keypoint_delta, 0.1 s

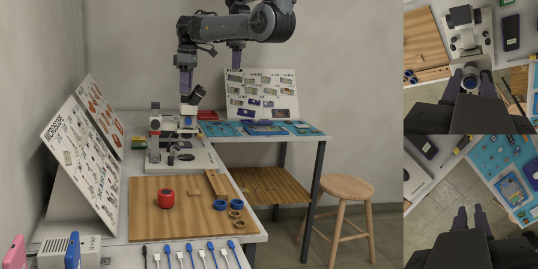R 153 179 1523, 0 100 0, 34 0 94, 17. L -45 234 1244, -2 100 -1, 24 1 97, 35. Base. Camera 515, 2 31 95, 100 -5 0

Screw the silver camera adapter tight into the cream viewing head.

L500501500500500462500500538 B500500500
